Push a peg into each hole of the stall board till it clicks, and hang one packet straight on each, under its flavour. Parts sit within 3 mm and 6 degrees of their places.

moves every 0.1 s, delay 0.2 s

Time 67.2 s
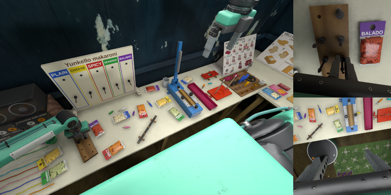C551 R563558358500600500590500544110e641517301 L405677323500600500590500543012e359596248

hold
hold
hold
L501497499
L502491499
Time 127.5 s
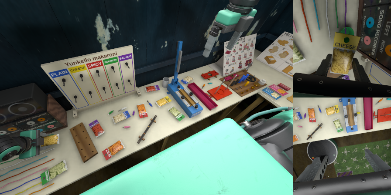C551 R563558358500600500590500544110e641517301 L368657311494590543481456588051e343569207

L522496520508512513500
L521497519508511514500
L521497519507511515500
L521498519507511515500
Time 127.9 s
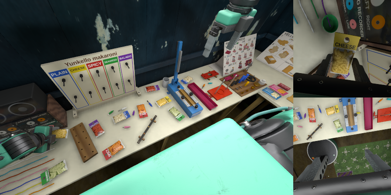C551 R563558358500600500590500544110e641517301 L378655321485581557509444582051e344574214

L520498520507510515500
L520499519506509516500e507513526
L520499519506509516500e508512527
L520499520506509516500e509512527
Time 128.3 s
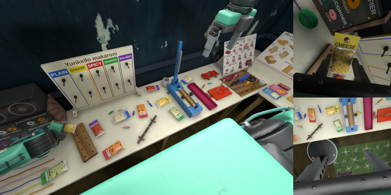C551 R563558358500600500590500544110e641517301 L385654328479572566530441575051e346580222

L520501519506508517500
L520500520506508517500
L520501520505507517500
L519501520504507518500
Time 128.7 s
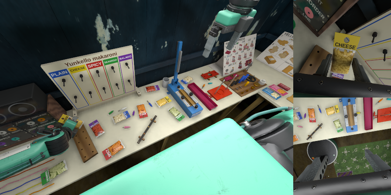C551 R563558358500600500590500544110e641517301 L393654337471559576556446563051e350585234

L520502520504506518500
L520502521505506518500
L519503521505505518500e518510530
L519503522504504519500
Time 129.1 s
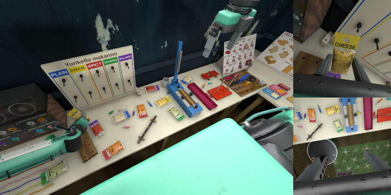C551 R563558358500600500590500544110e641517301 L401655346465546582574459554051e356591245

L519503523503504519500
L519504523503504519500
L518504523503503518500
L515503522503502517500
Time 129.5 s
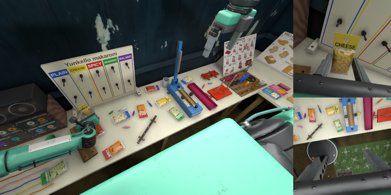C551 R563558358500600500590500544110e640517301 L408656356460531586586479547051e364596258

L511502521502501514500
L508502517501501509500
L504501512501501505500
L501500506
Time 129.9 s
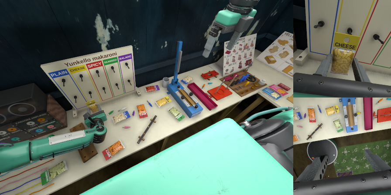C551 R563558358500600500590500544110e640517300 L413657364457519588590496544051e374599268

L500500502500500501500
hold
hold
L500500502
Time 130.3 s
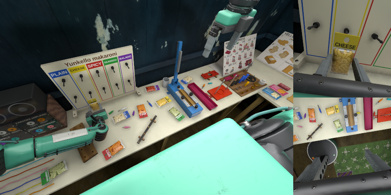C551 R563558358500600500590500544110e640517300 L414658368457517589590500544051e376600271

L499500506
L497500510
L496499512e502496506
L495499512499500501500
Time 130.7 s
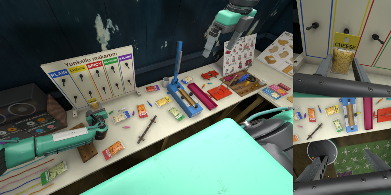C551 R563558358500600500590500544110e640517300 L413658370457517589590500544051e376600271

L495500512
L496501511500500500500
L496501510
L498502508
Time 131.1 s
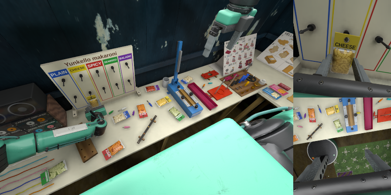C551 R563557358500600500590500544110e640517300 L411657374457517589590501544051e377598273

L498502505
hold
L501500500
hold
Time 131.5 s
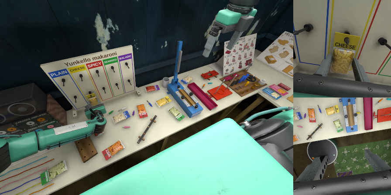C551 R563557358500600500590500544110e640517300 L409658378457517589590500544051e378598274

hold
hold
L502500500500500500522
hold
L501500499
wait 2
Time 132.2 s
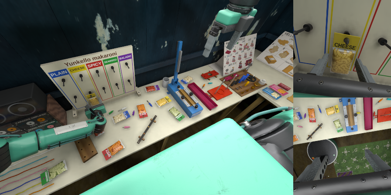C551 R563557358500600500590500544110e640517300 L409658379457517589590500544073e378598275

L503500496
L505500491
L509501483
L511501475499500498500
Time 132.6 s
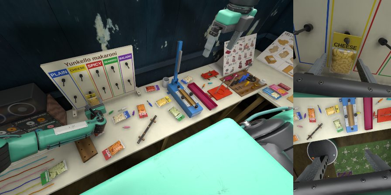C551 R563557358500600500590500544110e640517300 L409658378457517589590500544073e378598274

L509501468499499494500e489501486
L505501465498498491500e486500483
L500503466497497487500e482500478
L495503469496496484500e480499475
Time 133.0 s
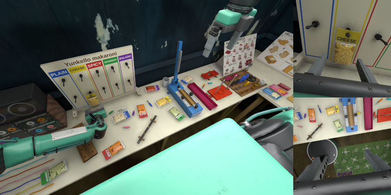C551 R563557358500600500590500544110e640517300 L412658370457519588590498544073e375599270

L492503471496495482500e480497474
L492503471496495482500e480496473
L492503471496494482500e481495473
L491501472495493483500
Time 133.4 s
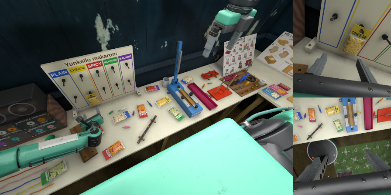C551 R563558358500600500590500544110e640517301 L410659355458534585585480549073e367598261

L490501473495493483500
L491501473495492483500
L491501473495492483500
L491501474495491484500
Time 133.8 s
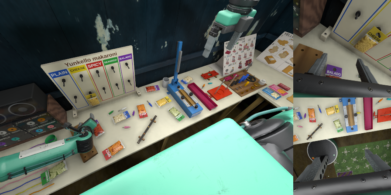C551 R563558358500600500590500544110e641517301 L406660345461548579574465558073e360596250

L490501474494491484500
L490501474494490484500
L490501474494489485500
L490502474494489486500
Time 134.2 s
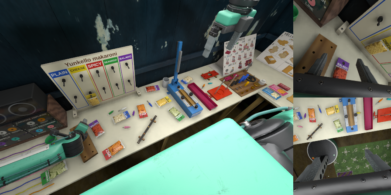C551 R563558358500600500590500544110e641517301 L402661334465562570556453569073e354594239

L490502474493489486500
L490502474493488486500e490486479
L491502474493488487500
L490503474493488487500
